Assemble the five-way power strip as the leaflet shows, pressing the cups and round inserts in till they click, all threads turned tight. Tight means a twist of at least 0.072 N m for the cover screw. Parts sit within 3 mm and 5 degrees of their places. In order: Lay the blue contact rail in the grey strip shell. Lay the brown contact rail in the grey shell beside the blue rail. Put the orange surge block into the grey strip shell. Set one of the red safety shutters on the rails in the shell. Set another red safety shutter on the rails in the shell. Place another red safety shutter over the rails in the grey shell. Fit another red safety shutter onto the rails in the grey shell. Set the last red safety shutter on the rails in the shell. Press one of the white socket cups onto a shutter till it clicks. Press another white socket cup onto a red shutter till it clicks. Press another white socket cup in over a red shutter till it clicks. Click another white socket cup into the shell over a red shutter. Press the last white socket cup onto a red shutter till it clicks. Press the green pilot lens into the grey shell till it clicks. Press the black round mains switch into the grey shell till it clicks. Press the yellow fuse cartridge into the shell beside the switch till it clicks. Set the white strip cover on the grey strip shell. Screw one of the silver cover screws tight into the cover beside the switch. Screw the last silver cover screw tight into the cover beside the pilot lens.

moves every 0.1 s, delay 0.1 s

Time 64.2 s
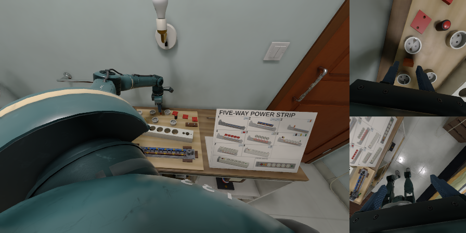C545 R594543248500600499568499427110e609501176 L475636406501600501505501400044e439554345 E547545

L501514500
L500511500
L500507499
L500503500
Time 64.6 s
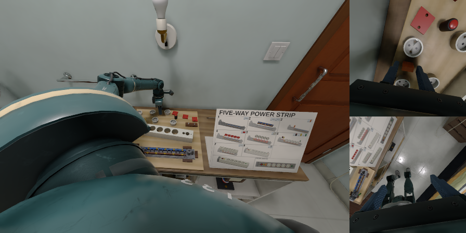C545 R594543248500600499568499427110e609501176 L475642405501600501506500400044e441556345 E547545

L500501501
hold
hold
L500500500499500500460
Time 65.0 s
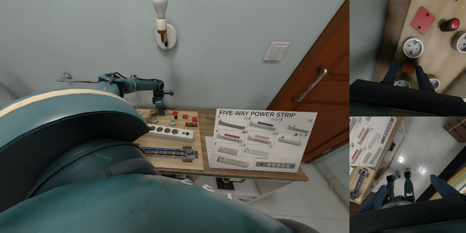C545 R594543248500600499568499427110e609501176 L475642406501600501506501400044e441557345 E547545

L500500500499500500460
L500500500500500500460
hold
hold
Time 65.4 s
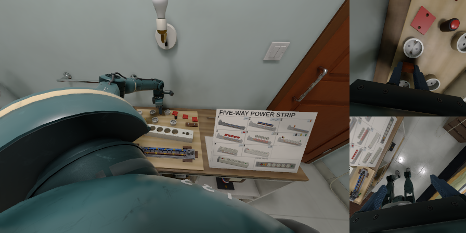C545 R594543248500600499568499427110e609501176 L475642406501600500506500400027e442557345 E547545

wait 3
L499489497
L498478492
L495472479500501500500
L492473465500502500500
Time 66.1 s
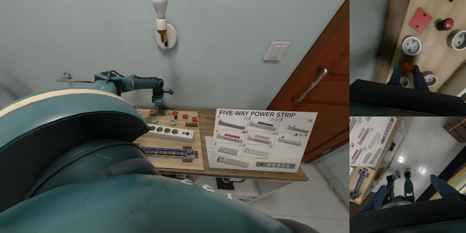C545 R594543248500600499568499427110e609501176 L475638404501600500506500400027e438554345 E547545

L489478455500502500500
L488483449499502500500
L487488446499502500500
L487491446499503500500
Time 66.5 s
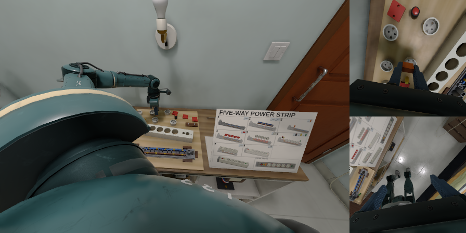C545 R594543248500600499568499427110e609501176 L471628386500600501503501400027e421544337 E547545

L486494445
L487496444499502500500
L487499445499503500500
L486502445499503500500
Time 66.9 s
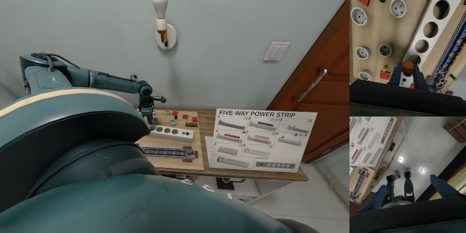C545 R594543248500600499568499427110e609501177 L465625363500600501500501400027e409534327 E547545

L486505446499502500500e486484480
L487509447499502500500e490487484
L489516453500502500500e494492491
L490523461500502500500
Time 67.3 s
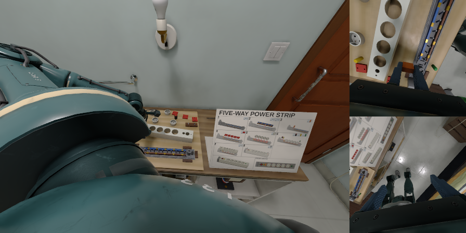C545 R594543249500600499568499427110e609501177 L459627340500600501496501400027e403527319 E547545

L495524478
L498521492
L500513500
L500505501
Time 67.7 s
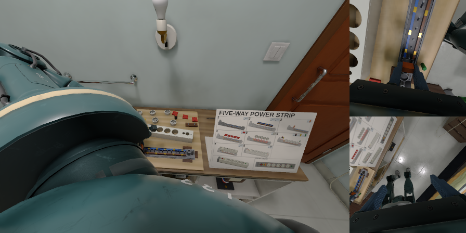C545 R594544248500600499568499427110e609501176 L456637329500600501494501400027e404528321 E547545

hold
hold
L500501500
L500502500
L500504500
